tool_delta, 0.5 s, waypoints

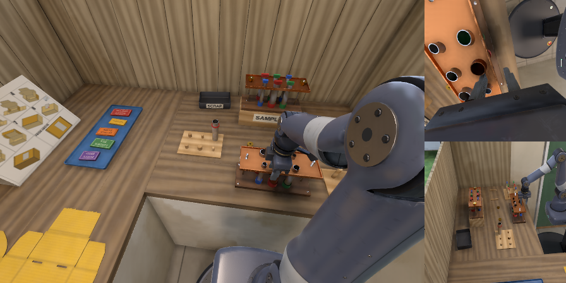R 216 558 359, 0 100 0, -14 0 -99, 39. Base. Camera 702, 0 74 67, 100 0 0

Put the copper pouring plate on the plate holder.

R501499500500500500461 B500500500
